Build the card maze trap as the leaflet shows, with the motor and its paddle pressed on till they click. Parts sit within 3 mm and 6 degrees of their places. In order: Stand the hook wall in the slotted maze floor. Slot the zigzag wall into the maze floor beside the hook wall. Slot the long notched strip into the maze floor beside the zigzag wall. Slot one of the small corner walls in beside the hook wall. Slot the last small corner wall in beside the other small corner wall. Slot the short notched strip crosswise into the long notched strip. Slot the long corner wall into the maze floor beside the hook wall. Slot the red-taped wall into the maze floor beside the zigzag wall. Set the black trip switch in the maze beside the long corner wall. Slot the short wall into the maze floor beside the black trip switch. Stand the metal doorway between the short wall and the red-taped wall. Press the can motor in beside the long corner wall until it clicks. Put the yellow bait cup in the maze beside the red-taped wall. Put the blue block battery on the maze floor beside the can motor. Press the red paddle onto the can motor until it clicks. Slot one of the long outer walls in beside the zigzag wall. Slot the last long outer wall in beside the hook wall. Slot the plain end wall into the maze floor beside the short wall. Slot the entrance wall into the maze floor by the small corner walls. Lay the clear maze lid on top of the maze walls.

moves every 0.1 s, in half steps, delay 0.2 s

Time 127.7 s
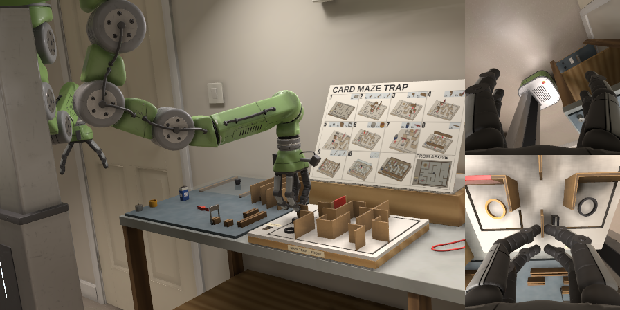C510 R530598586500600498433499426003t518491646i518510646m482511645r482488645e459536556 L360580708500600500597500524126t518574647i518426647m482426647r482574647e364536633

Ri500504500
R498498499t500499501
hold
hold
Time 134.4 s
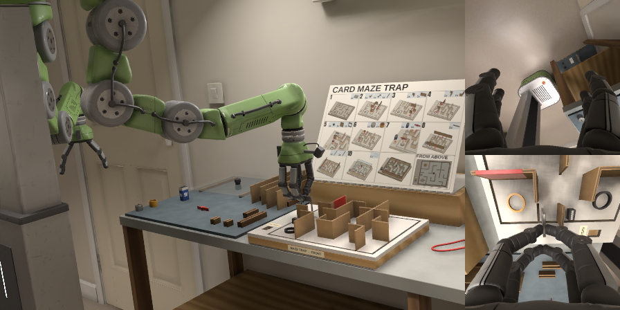C510 R534594593500600500433500426000t518496646i518509646m482505645r482496645e464533560 L360580708500600500597500524126t518574647i518426647m482426647r482574647e364537633

R511502501500510500500
R509504501500508500500
R503504499
R498504499
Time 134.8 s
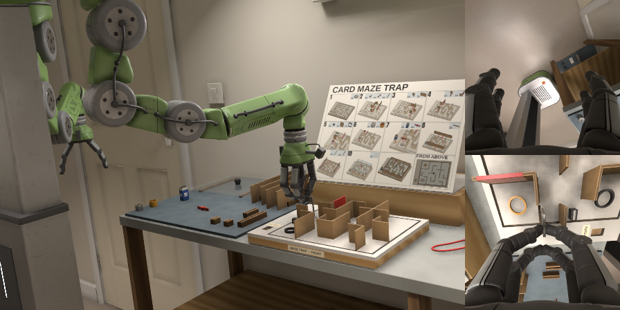C510 R536595593500600500428499431000t518496646i518509646m482505645r482496645e466533560 L360580708500600500597500524126t518574647i518426647m482426647r482574647e364537633

R498504499
R498506499
R498506499
R499506497
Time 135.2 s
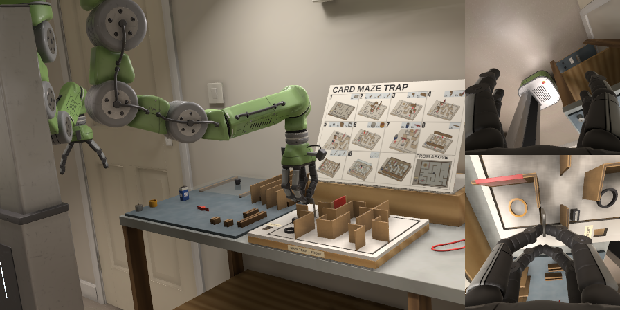C510 R536596594500600500427500431000t518496646i518509646m482505645r482496645e466533561 L360580708500600500597500524126t518574647i518426647m482426647r482574647e364537633

R500508496
R501510494
R501512494
R500514496
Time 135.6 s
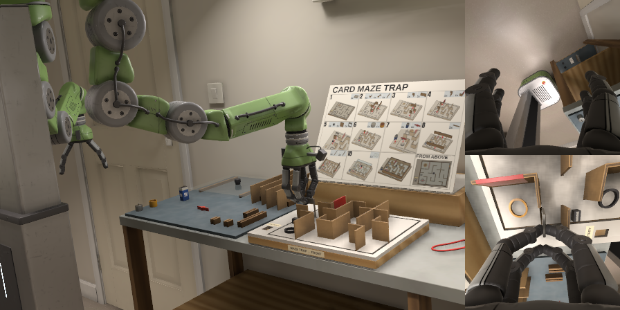C510 R536596593500600500427500431000t518496646i518509646m482505645r482496645e467534561 L360580708500600500597500524126t518574647i518426647m482426647r482574647e364537633

hold
R500500496
hold
hold
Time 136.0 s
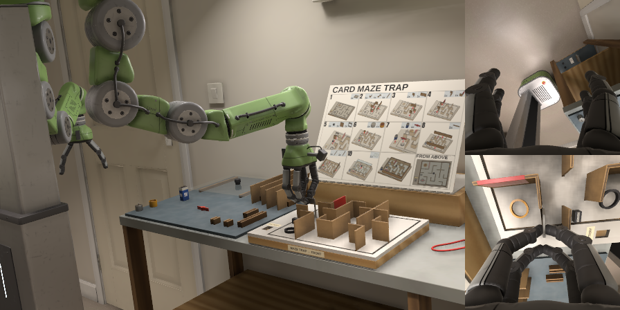C510 R536596593500600499427500431000t518496646i518509646m482505645r482496645e467533561 L360580708500600500597500524126t518574647i518426647m482426647r482574647e364537633

hold
hold
hold
R496494495502496501500e498508499
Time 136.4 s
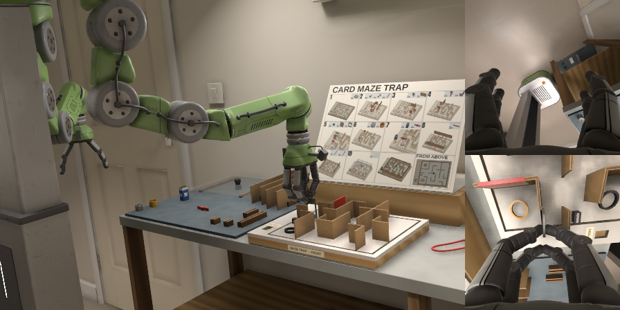C510 R537596593500600499427500431000t518496646i518509646m482505645r482496645e467533561 L360580708500600500597500523126t518574647i518426647m482426647r482574647e364537633

R491486495502490501500
R487486495502490501500
R481492496500490500500
R484498496
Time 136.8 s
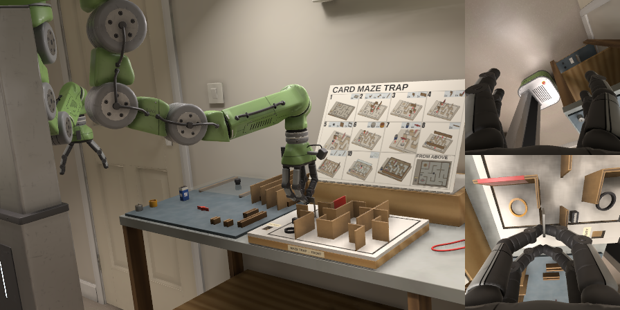C510 R535594593499600500431500427000t518496646i518509646m482505645r482496645e465534560 L360580708500600500597500524126t518574647i518426647m482426647r482574647e364537633

hold
hold
hold
R503502499
